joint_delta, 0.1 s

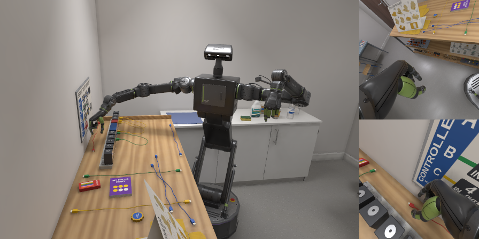R joints 40 75 -39 66 76 -43 32, 528 -630 125, 25 21 -95, 77 -64 6, 26, tips 15 19 125, 15 75 126, 6 44 74, -10 40 66, -21 39 60. L joints 99 80 -65 112 95 -99 29, 378 363 336, -24 -1 -97, -97 10 24, 7, tips 15 -31 125, 16 -63 126, 6 -44 74, -10 -40 65, -22 -39 59. Torso joints 439. Base. Camera 1723 399 781, -87 -34 -35, -38 93 3

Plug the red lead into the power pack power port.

R489519469494572573545491t500506500i500493500m500499499r500499499l500499500 L501499500499500499500499t501501500i500500500m500500500r500500500l500500500 B500500500
